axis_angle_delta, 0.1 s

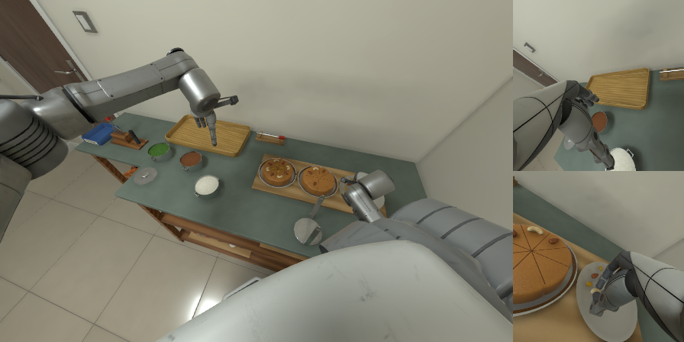R 295 -602 850, 1 -2 -100, 53 -85 2, 0, tips 18 40 122, 19 62 123, 7 47 69, -11 45 61. L 663 -121 1090, 0 0 -100, -100 0 0, 104, tips 9 10 133, 25 -112 135, 7 -113 135, -11 -113 131. Base. Camera 122 -37 1503, 56 -29 -78, -46 -89 0

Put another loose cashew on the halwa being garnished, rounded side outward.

right position: 0.9 0.8 2.0; rotation: 0.01 0.00 1.00 11.5; thumb: 0.0 0.4 -0.2; index: 0.0 -0.4 -0.2; middle: 0.0 0.2 -0.1; ring: 0.0 0.2 -0.1
left position: 0.0 0.0 0.0; rotation: -0.57 -0.82 -0.01 0.1
base: 0.0 0.0 0.0
